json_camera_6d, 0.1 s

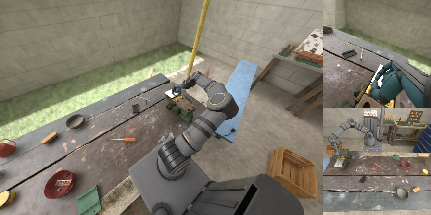R 97 -90 814, -31 82 49, -55 -57 61, 2, tips 15 27 91, 16 47 92, 5 36 57. Base. Head -38 52. Camera 1559, 0 -62 -78
{"arm": {"position": [0.097, -0.090, 0.814], "rotation": [-0.779, 0.076, -0.622, -0.546, -0.571, 0.614], "gripper": 0.002, "thumb": [0.015, 0.027, 0.091], "index": [0.016, 0.047, 0.092], "middle": [0.005, 0.036, 0.057]}, "base": [0.000, 0.000, 0.000], "head": [-0.669, 0.899]}

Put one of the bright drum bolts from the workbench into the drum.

{"arm": {"position": [0.100, -0.086, 0.822], "rotation": [-0.744, 0.108, -0.660, -0.602, -0.539, 0.590], "gripper": 0.000, "thumb": [0.015, 0.030, 0.090], "index": [0.016, 0.044, 0.091], "middle": [0.005, 0.036, 0.057]}, "base": [0.000, 0.000, 0.000], "head": [-0.667, 0.899]}
